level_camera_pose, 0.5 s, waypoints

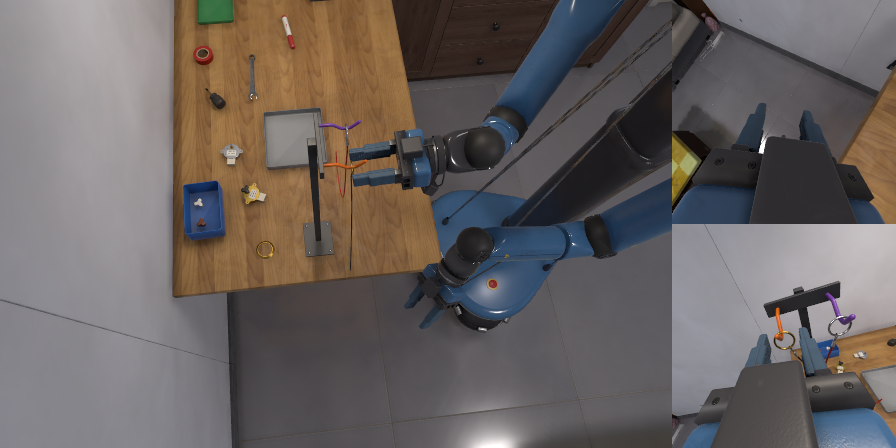R 49 753 379, -99 12 -11, -10 10 99, 42. L 208 1094 171, -42 74 -53, -49 31 82, 50. Base. Camera 1263, 1 94 34, 100 -1 0
R512688345401512489490510599042 L552774293458574447451531582050 B500500500

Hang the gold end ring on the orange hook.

R515688345401513489490511599050
